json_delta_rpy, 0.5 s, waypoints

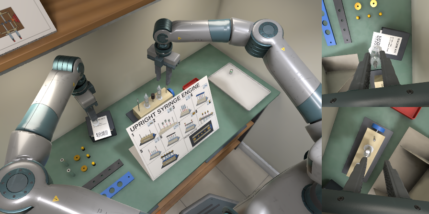R 706 1 222, -1 0 -100, -87 -48 1, 38. L 663 347 252, 0 0 -100, 98 19 0, 21. Base. Camera 138 333 977, 49 -27 -83, -49 -87 0

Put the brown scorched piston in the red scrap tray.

{"right": {"position": {"x": 13.9, "y": 51.8, "z": -26.1}, "rotation": {"roll": 0.1, "pitch": -0.5, "yaw": -18.0}}, "left": {"position": {"x": -0.3, "y": 0.2, "z": -0.1}, "rotation": {"roll": 0.1, "pitch": 0.0, "yaw": 0.0}, "grip": 0.10}, "base": {"forward": 0.1, "left": -0.1, "turn_left": 0.0}}
